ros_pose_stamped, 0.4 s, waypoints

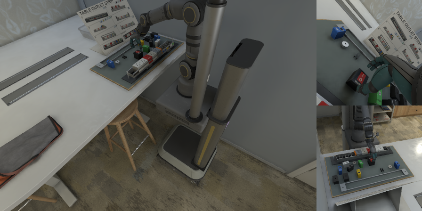R 468 -21 1083, 0 0 -100, 100 0 0, 57, tips 13 5 104, 18 74 105, 4 74 105. Base. Camera -225 619 1607, 42 -48 -77, -80 -60 -6
pose: {position: {x: 0.4680, y: -0.0211, z: 1.0831}, orientation: {x: -0.709, y: -0.706, z: 0.002, w: 0.000}}
gripper: {position: 0.0565}
thumb: {thumb_x: 0.0128, thumb_y: 0.0049, thumb_z: 0.1044}
index: {index_x: 0.0181, index_y: 0.0739, index_z: 0.1055}
middle: {middle_x: 0.0038, middle_y: 0.0741, middle_z: 0.1051}
base: {forward: 0.0000, left: 0.0000, turn_left: 0.000}

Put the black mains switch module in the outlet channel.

pose: {position: {x: 0.4683, y: -0.0215, z: 1.0530}, orientation: {x: -0.709, y: -0.705, z: 0.002, w: -0.001}}
gripper: {position: 0.0563}
thumb: {thumb_x: 0.0129, thumb_y: 0.0043, thumb_z: 0.1044}
index: {index_x: 0.0181, index_y: 0.0740, index_z: 0.1054}
middle: {middle_x: 0.0038, middle_y: 0.0739, middle_z: 0.1051}
base: {forward: 0.0000, left: -0.0001, turn_left: 0.000}
